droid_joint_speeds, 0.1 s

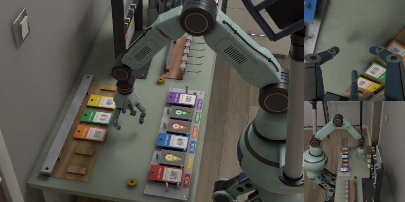R joints 2 33 100 0 39 -2, 484 -13 853, -2 0 -100, 100 0 -2, 85, tips 0 -50 147, 43 25 147, -44 25 147. Torso joints 255. Base. Camera 152 1195 2121, 14 -72 -68, -98 -19 0

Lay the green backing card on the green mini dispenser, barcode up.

[0.08, 0.50, -1.01, 0.01, 0.52, -0.08, 0.40, 0.000, 0.000, 0.000, 0.000, 0.000, 0.000, 0.000, 0.000, 0.000, 0.000, 0.000, 0.000, 0.00]
